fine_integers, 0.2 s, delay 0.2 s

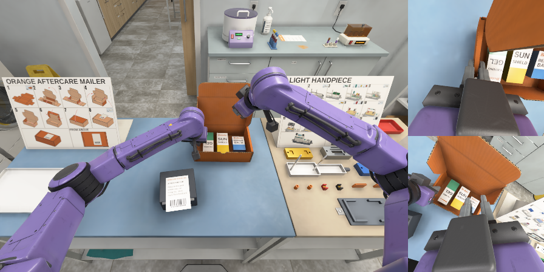R 597 -122 239, 62 12 -78, 57 -75 34, 23. L 597 35 56, 38 -2 -93, -7 -100 0, 13. Base. Head 0 49. Camera 127 1 629, 66 0 -75, 0 -100 0
59712,-12248,23882,26450,10610,9906,2309,59674,3540,5620,30713,-1023,6007,1295,0,0,0,13,8494

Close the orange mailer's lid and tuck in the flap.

60568,-11252,24817,26058,11596,9471,2809,59584,3313,5307,30737,-1028,5873,2994,-7,3,2,8,8492
